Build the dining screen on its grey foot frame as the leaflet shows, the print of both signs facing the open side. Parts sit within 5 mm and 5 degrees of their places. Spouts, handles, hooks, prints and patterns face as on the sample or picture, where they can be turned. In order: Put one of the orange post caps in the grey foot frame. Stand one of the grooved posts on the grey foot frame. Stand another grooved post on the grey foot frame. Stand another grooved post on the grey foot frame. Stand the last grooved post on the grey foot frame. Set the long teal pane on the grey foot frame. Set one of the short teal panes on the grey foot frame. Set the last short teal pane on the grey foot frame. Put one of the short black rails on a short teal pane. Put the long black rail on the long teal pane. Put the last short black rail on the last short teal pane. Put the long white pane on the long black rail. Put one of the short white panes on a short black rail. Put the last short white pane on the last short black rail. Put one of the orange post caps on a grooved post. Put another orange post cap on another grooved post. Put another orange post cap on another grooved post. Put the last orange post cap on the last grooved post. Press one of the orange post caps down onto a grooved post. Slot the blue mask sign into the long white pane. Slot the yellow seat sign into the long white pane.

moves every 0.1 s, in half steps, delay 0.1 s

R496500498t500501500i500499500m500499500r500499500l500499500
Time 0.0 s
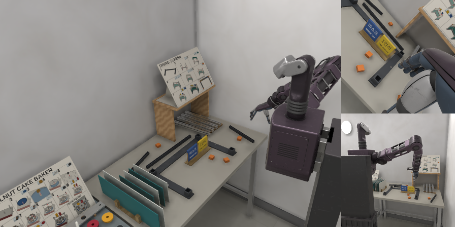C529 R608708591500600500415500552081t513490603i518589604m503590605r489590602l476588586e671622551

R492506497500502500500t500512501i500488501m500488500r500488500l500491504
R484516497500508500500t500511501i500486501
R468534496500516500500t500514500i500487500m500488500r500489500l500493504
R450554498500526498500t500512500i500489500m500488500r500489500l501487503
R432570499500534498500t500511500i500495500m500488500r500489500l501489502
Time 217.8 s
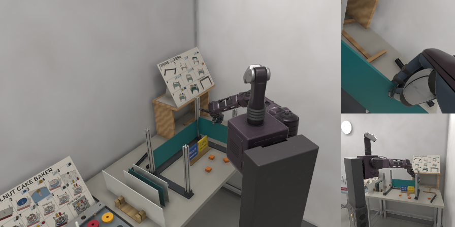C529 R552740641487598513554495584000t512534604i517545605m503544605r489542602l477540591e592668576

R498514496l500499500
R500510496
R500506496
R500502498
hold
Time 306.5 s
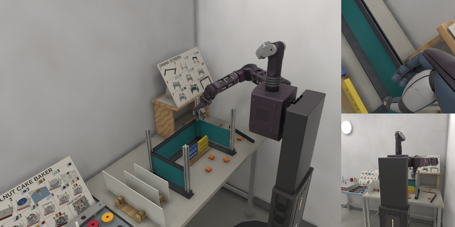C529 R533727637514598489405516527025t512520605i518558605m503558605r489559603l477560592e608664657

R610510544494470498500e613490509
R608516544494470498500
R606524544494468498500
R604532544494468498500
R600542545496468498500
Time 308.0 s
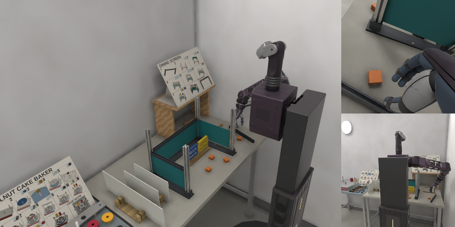C529 R599763666524596490414517452025t512520605i518558605m503558605r489559603l477560592e649675655

R514514505
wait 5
R498500498
hold
hold
R498498498
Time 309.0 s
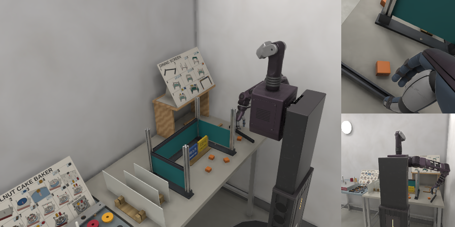C529 R603767668525596491417517447025t512520605i518558605m503558605r489559603l477560592e647678654

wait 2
R500508498
R500518498
R500532500
R498540500
R498542500
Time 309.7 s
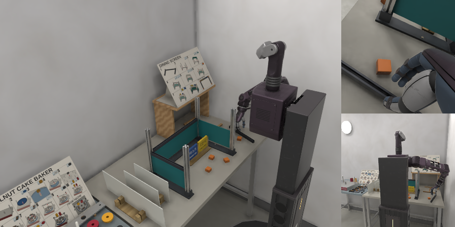C529 R602771668525596491417517447025t512520605i518558605m503558605r489559603l477560592e646681654

R500536498
R500528498
R500522498
hold
hold
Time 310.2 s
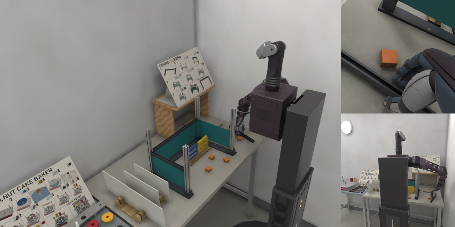C529 R602779668525596491417517446025t512520605i518558605m503558605r489559603l477560592e641687653

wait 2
Rt500506500i500495500m500496500r500494499l500494500
hold
Ri500495500m500496500r500494500l500494500
Rt500505500i500495500m500496500r500495500l500494500
Rt500505500i500495500m500496500r500495500l500494500
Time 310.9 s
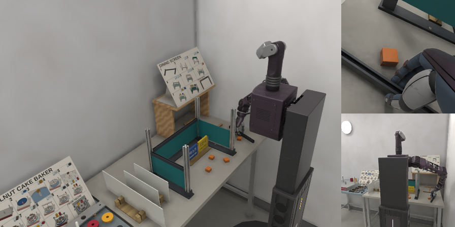C529 R602780668525596491417517447016t513526605i518553605m503554605r489553602l476554592e641687653

Rt500505500i500494500m500495500r500495500l500494500
Rt500500499i500499499m500495500r501500500l500494500
Rt500500499i500500499m500495500
Rt500508498i500496499m500500499r500498499
Rt501515496i500493498m500500499r500499499l501500500
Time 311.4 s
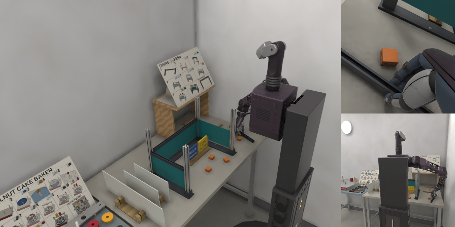C529 R602780668525596491417517447011t513525605i518550605m503549606r490550602l476546592e641687653

R500500496t502520494i499490497m500499498r500498499
Ri499490497m500497499l501499499
hold
Rt501517494l500498499
Ri500489496
hold
